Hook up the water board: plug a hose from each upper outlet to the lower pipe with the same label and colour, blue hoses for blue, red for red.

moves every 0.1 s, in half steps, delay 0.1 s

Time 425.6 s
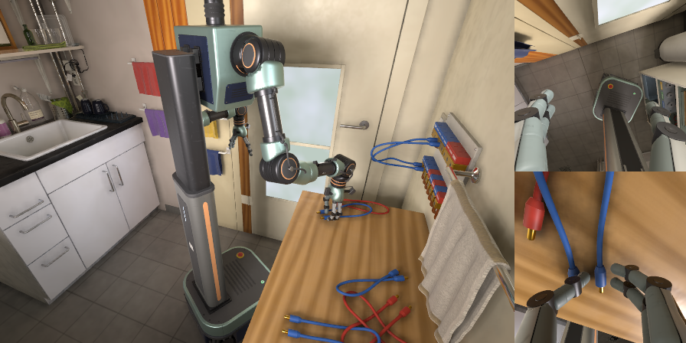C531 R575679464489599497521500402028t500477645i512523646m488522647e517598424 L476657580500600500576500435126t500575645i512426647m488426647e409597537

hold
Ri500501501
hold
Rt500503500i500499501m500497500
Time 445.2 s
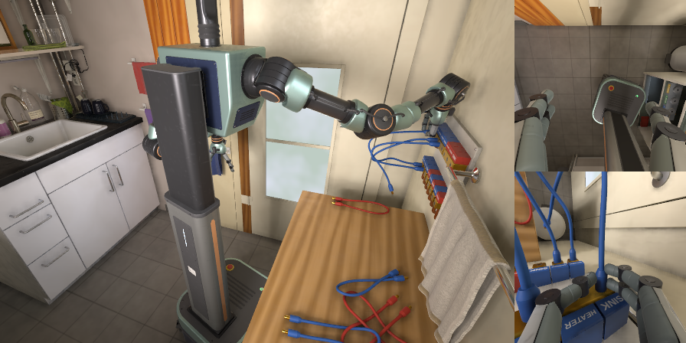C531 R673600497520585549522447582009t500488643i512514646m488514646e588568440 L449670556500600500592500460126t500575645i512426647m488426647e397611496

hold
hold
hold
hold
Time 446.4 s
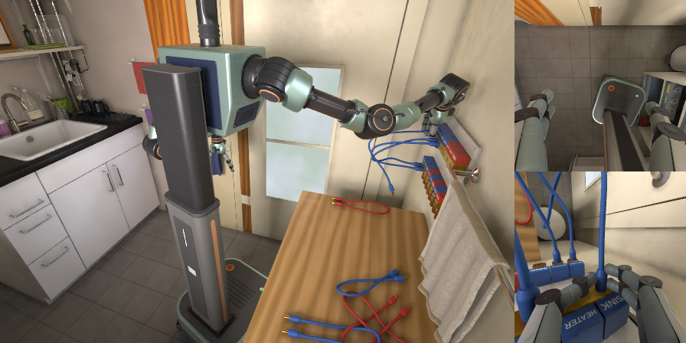C531 R673600497520585549522447582009t500488643i512514646m488514646e588568440 L449670556500600500592500460126t500575645i512426647m488426647e397611496

R493496500t500527484i500478489m500475488
R496496498t500512493i500491495m500489494
Rt500493501i500506500m500505500
Rt500486502i500512501m500511500
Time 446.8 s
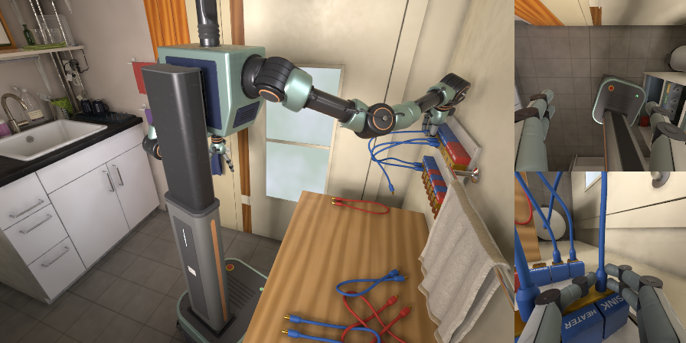C531 R673600497520585549522447582012t500486643i512515646m488516646e589567440 L449670556500600500592500460126t500575645i512426647m488426647e397611496

Rt500484502i500513501m500512500
R497496499t500489502i500509501
R496496498t500494501i500503500m500504500
R495494496m500500501
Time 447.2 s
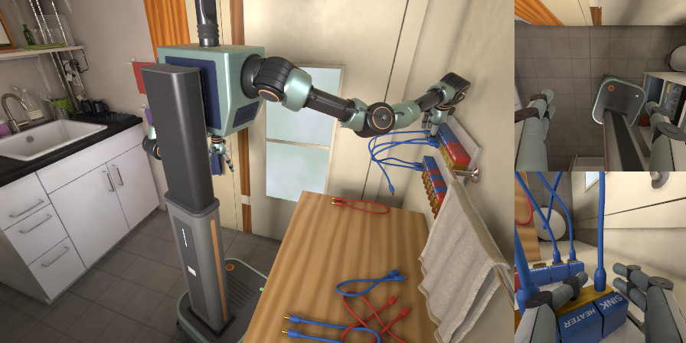C531 R673599497520585549522448582037t500473646i512526647m488527646e589567440 L449670556500600500592500460126t500575645i512426647m488426647e397611496

R492486491
R490478487m500499500
R488470484t500501500
R483464482
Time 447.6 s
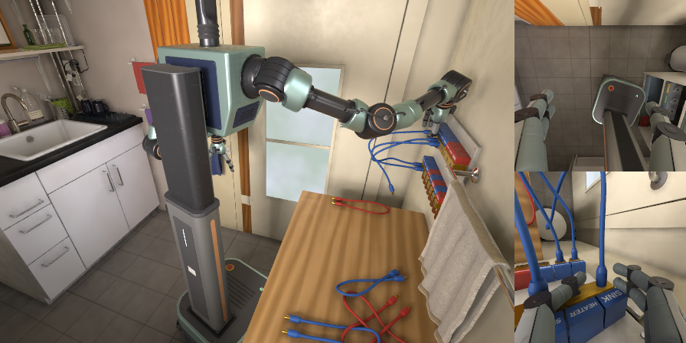C531 R672596495520585549522447582037t500471646i512526646m488526647e589567437 L449670556500600500592500460126t500575645i512426647m488426647e397611496

R477460481496508500500
R473460481487520501500
R469470486479536501500
R464482494476548498500
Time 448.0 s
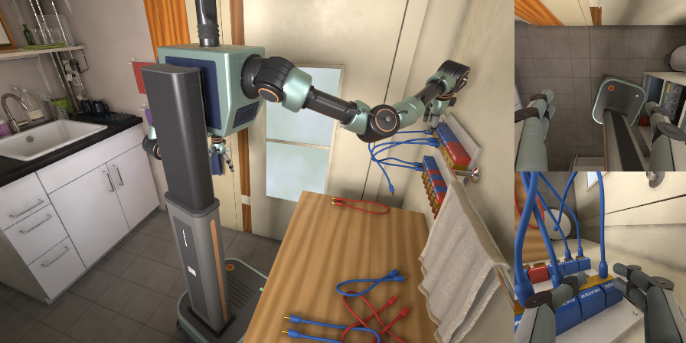C531 R668589491524588542530453583036t500472646i512526646m488526646e588567433 L449670556500600500592500460126t500575645i512426647m488426647e397611496

R463490501479556492500
R467490503485560486500
R467488503492560482500
R466484502498560478500
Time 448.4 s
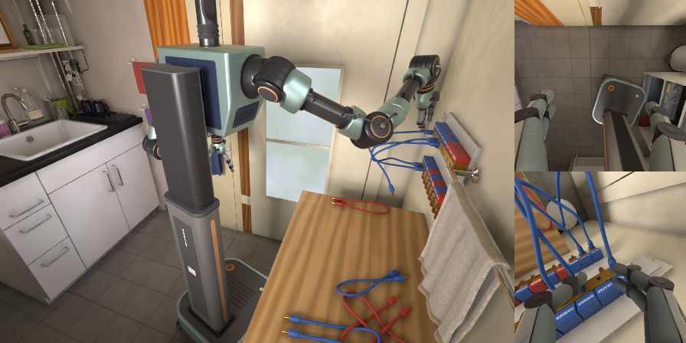C531 R661587491544589514562459567036t500472646i512526646m488526646e585575435 L449670556500600500592500460126t500575645i512426647m488426647e397611496

R462484502505560476500
R455486503511558472500
R446492504517554469500
R434502502523550468500
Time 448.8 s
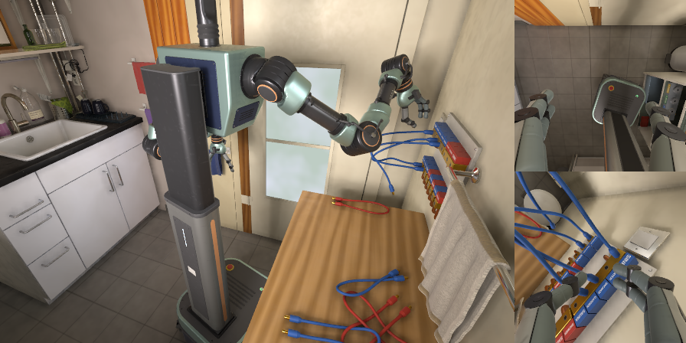C531 R654585491560580499573445540036t500472646i512526646m488526646e581581438 L449670556500600500592500460126t500575645i512426647m488426647e397611496

R418522502527542470500
R404542503530534473500
R398562505527522479500
R399574502524512486500
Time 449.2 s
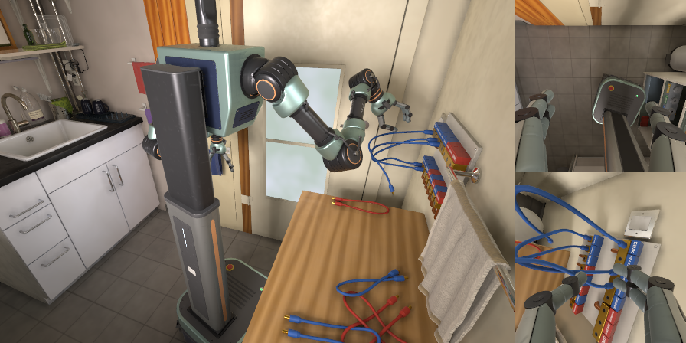C531 R634593492576565495565424504036t500472646i512526646m488526646e564600436 L449670556500600500592500460126t500575645i512426647m488426647e397611496

R405580496520506490500
R409584489520508490500
R421590477526518485500
R437588468532528479500
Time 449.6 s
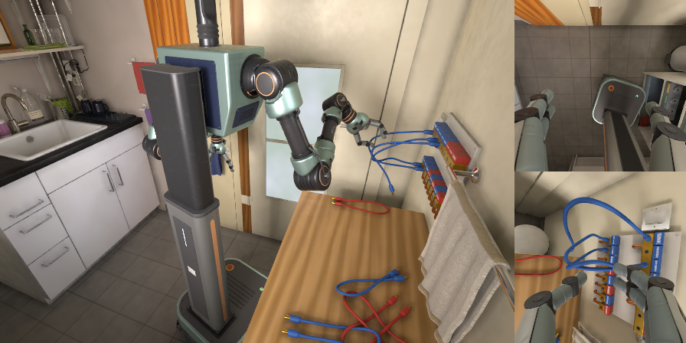C531 R618608491580560499560420490036t500472646i512526646m488526646e545610430 L449670556500600500592500460126t500575645i512426647m488426647e397611496

R465580465538530470500
R491574468542528466500
R510570478549518464500
R517574490552508467500
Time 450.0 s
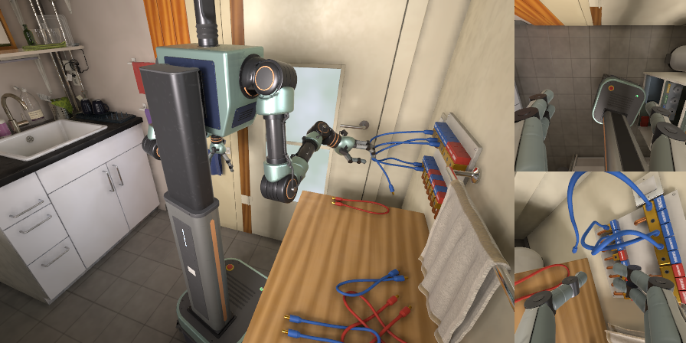C531 R612624484590543496537417458036t500472646i512526646m488526646e518615423 L448670556500600500592500460126t500575645i512426647m488426647e397611496

R517584501555498475500
R517590509553488483500
R519590512549484492500
R525584511540482502500
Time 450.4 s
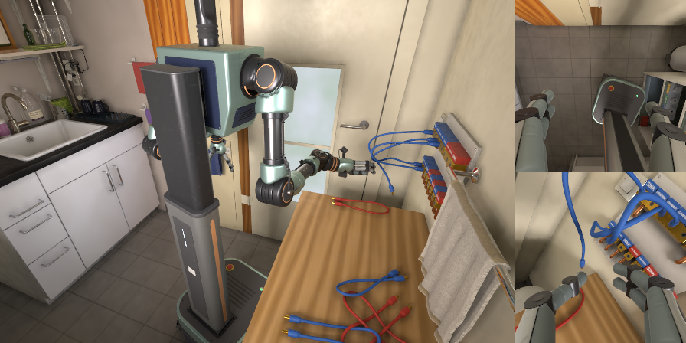C531 R616641485596526511526433431036t500472646i512526646m488526646e514613416 L449670556500600500592500460126t500575645i512426647m488426647e397611496

R534562510528488504500
R537540508515494505500
R524514505507498503500
hold
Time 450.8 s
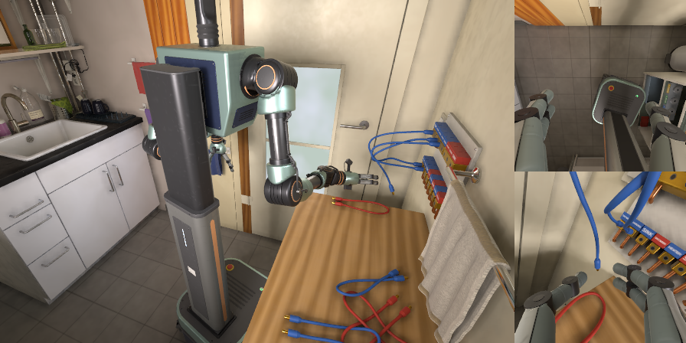C531 R623653488594525522533446423036t500472646i512526646m488526646e520612416 L449670556500600500592500460126t500575645i512426647m488426647e397611496

hold
R497496499
R498498501498500501500
R500504507491500505500
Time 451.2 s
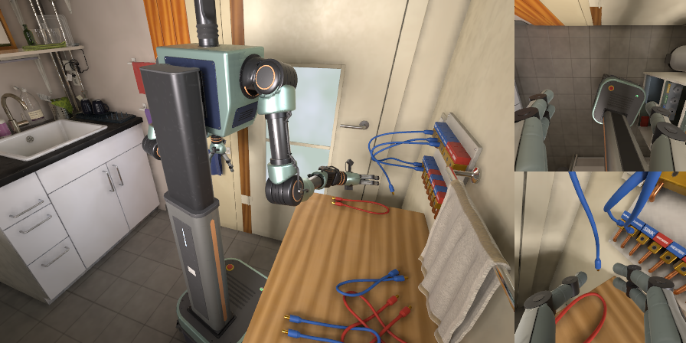C531 R623653488594526523533446423036t500472646i512526646m488526646e521612416 L448670556500600500592500460126t500575645i512426647m488426647e397611496

R499508514484500512500
R498508524476494521500
R498510529470486527500
R505508527469476530500
